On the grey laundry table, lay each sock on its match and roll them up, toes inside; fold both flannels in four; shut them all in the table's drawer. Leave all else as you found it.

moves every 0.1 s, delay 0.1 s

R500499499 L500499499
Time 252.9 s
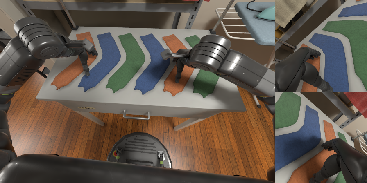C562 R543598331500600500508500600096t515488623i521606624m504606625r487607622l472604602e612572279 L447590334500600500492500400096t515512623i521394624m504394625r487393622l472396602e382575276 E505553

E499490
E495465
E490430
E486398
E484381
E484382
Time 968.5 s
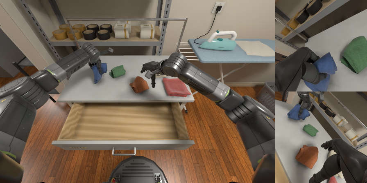C550 R514605363491598515450483585096t516488623i521604625m504606625r487607621l472604603e597583298 L434618398499600502540502408010t514473625i523448626m503449627r487452622l473451609e407568303 E500549

L498490492500501500500
L498492493500501500500
L500494495
hold
L500498499
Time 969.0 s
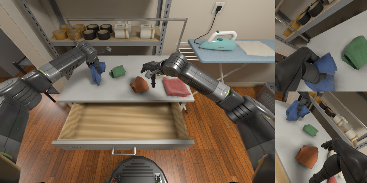C550 R514605363491598515450483585096t516488623i521604625m504606625r487607621l472604603e597583298 L433614395499600503538503408010t514473625i523448626m503449627r487452622l473451609e403567301 E500549

hold
hold
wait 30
L501495496501503501500
L502492492501506501500
L503489489500509500500e487494493
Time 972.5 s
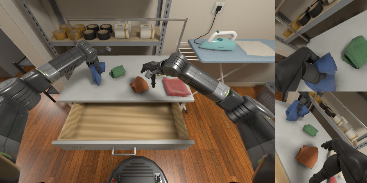C550 R514605363491598515450483585096t516488623i521604625m504606625r487607621l472604603e597583298 L433613394498600503536504407010t514473625i523448626m503449627r487452622l473451609e403567301 E500549

L503488488500510499500i497514495e487492494
L503487487500510500500e487494492
L504487486500511500500e487496491
L505488485500511500500
L505489484500512500500
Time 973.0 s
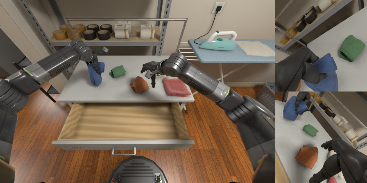C550 R514605364491598515450483585096t516488623i521604625m504606625r487607621l472604603e597583298 L435608389499600503520504402010t514474625i520449626m503449627r487452622l473451609e396565297 E500549

L505489483500513500500
L506491482500514500500
L506493480500514500500
L507496479499514500500
L507497478499515500500
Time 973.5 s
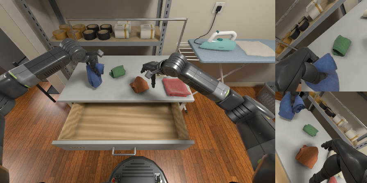C550 R514605364491598515450483585096t516488623i521604625m504606625r487607621l472604603e597583298 L437604381499600504498504400009t515474625i520449626m503450627r487452622l473451609e390563292 E500549

L508499477499515500500
L509500475499516500500
L510500474499516500500
L510500473499517500500
L511499473500517500500
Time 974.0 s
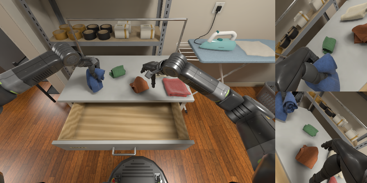C550 R514605364491598515450483585096t516488623i521604625m504606625r487607621l472604603e597583298 L441605370500600502473502404009t516474625i520449626m503450627r487453622l473451609e384563286 E500549

L512500472500517500500e490495489
L512500471499517500500e491497489
L512501471499517500500e492498490
L513501471499517500500
L513502471499517501500
